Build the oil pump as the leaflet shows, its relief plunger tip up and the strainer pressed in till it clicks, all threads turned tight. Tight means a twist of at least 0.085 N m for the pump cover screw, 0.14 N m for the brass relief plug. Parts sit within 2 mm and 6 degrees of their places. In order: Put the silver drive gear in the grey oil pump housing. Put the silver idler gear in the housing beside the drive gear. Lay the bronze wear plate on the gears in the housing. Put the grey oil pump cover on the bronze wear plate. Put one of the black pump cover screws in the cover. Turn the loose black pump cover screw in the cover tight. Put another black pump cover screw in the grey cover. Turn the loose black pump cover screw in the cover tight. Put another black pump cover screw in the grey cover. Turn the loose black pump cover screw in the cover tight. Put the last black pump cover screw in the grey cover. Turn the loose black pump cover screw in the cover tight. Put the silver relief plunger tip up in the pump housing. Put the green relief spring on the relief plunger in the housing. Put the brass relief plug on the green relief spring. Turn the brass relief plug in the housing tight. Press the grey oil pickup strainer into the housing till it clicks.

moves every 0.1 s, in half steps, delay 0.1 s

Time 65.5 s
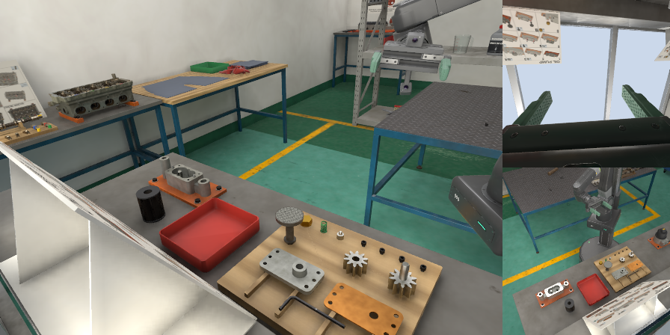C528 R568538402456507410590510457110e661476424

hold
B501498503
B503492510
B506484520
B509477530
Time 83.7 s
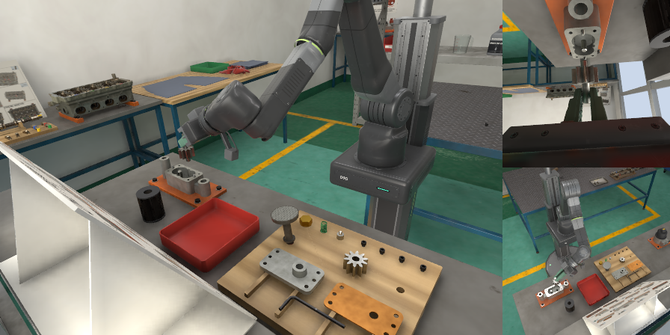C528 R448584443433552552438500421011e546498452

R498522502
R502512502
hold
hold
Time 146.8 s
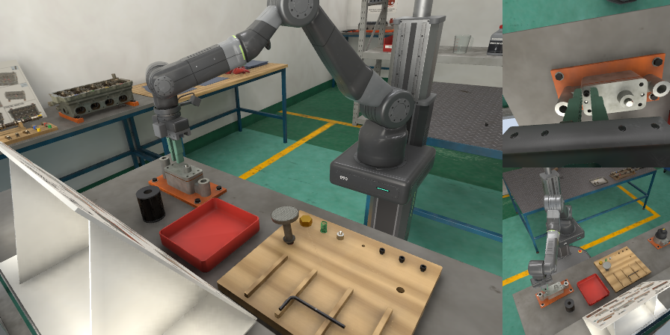C528 R439603457500600500584500446013e524509468

R502498500498382500500
R502498500500382500500
R504498500500382500500
R504498500500382500500
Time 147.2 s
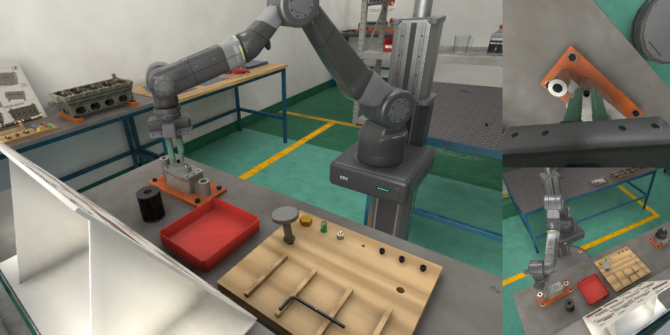C528 R439603457500600500598500521013e524509468

R502498502500382500500
R502498500498382500500
R502498500498382500500
R504496502500382500500
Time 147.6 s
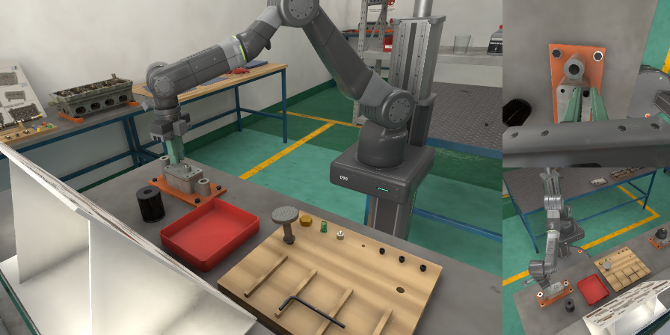C528 R439603457500600500534500594013e524508468

R504496502500382500500
R502498500500382500500
R502498500500382500500
R502498500500382500500
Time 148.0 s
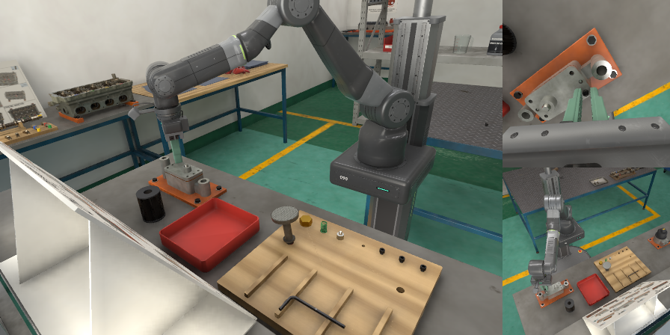C528 R439603458500600500458500591013e524508468

R502498500500382500500
R502498500498382500500
R504498500498382500500
R504498500500382500500
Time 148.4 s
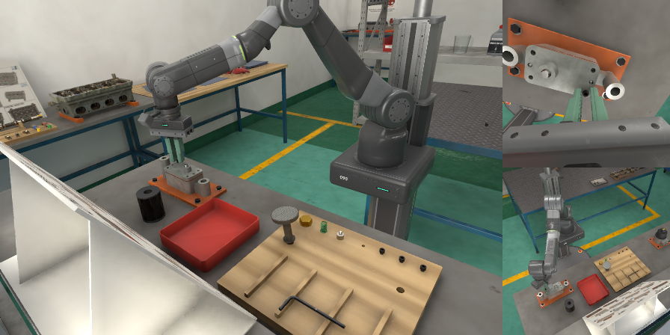C528 R439603457500600500403500523013e524508468

R502498500500382500500
R502498500500382500500
R504498502498382500500
R504498500498382500500
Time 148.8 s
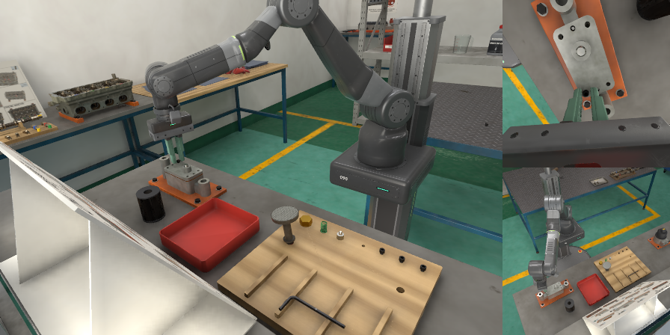C528 R439603457500600500428500430013e524509468

R502498500498382500500
R502498500500390500487
R502498502500430502500
hold
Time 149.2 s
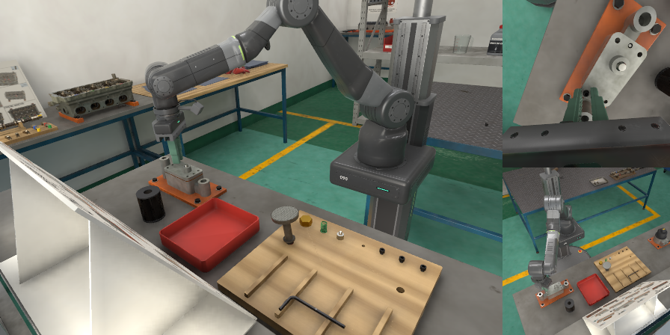C528 R439603457501600500503500400013e524509468

hold
hold
hold
R504498500500500500500
hold
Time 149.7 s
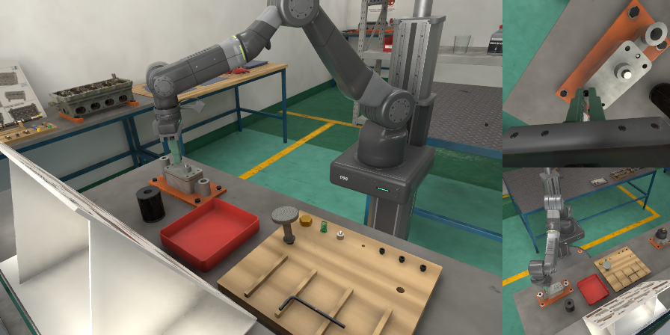C528 R439603457500600500507500400008e524508468

hold
R502498502500550500500
R502498502500600500500
R502498502500616500500
R502498502500616500500
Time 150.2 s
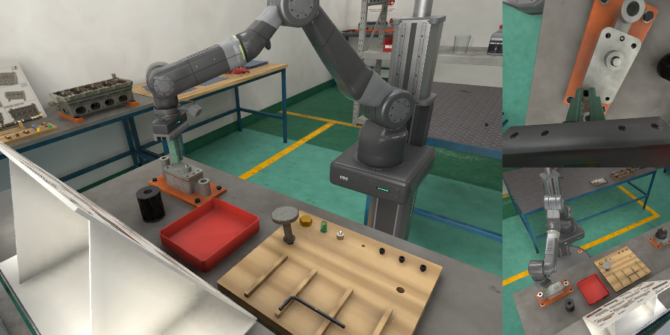C528 R439603457500600499450500413008e524508468

R502498502502618500500
R502498502502618500500
R502498500502618500500
R502498500502618500500
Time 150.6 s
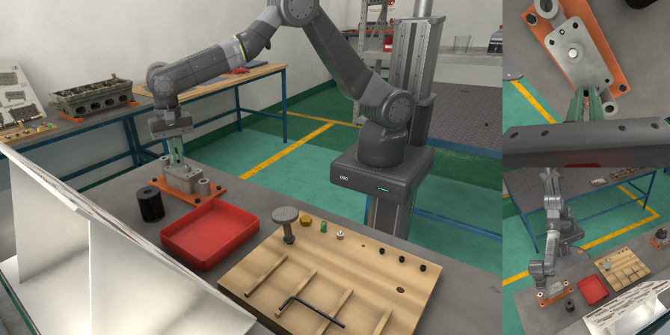C528 R439603457500600500401500484008e524508468

R502498500502618500500
R502498502500618500500
R502498502500618502500
R502498502502618502500
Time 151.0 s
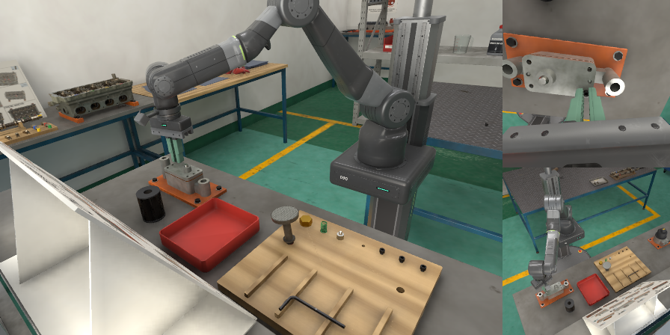C528 R439603457500600500426500567008e524508468

R502498502502618500500
R502498502500618500500
R502498502500618500500
R502498502502618500500
